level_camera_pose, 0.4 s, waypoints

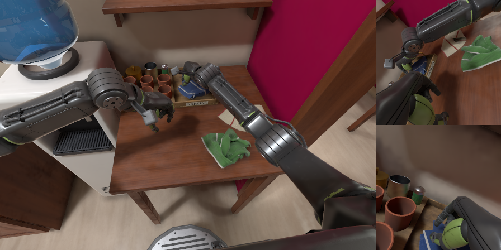R -18 490 627, -32 90 29, -5 -32 95, 5, tips 14 31 125, 16 59 125, 6 44 74, -10 40 66, -22 40 60. L -79 431 339, 0 100 -1, -67 -1 -74, 22, tips 15 -21 124, 15 -73 125, 6 -43 74, -10 -40 66, -21 -39 60. Base. Head -8 52. Camera 536, 0 79 61, 100 0 0
R495623407468590529495468595005t500500500i500500500m500500500r500500500l500500500 L480608335500600499433499426022t500500500i500500500m500500500r500500500l500500500 B500500500 E500500

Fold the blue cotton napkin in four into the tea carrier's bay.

R496622404481597513465481592007t501498499i499506500 L480608335500600499433499426021i499500500l501499499
